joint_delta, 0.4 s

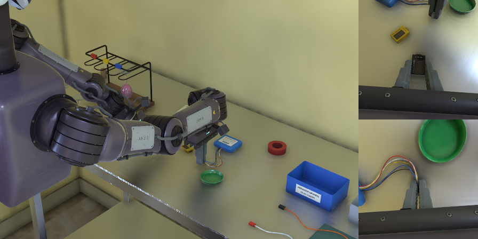R joints 60 -6 -16 23 -56 -77 156, 648 -68 22, 0 0 -100, -100 -5 0, 4. L joints 86 37 -123 85 -10 4 -100, 602 70 31, 39 -58 -72, -86 -51 -6, 24. Torso joints 838. Camera -547 -1046 1067, 64 58 -50, 66 -75 -1

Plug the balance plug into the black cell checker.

R536495543463456510423497 L546478484603456254409476
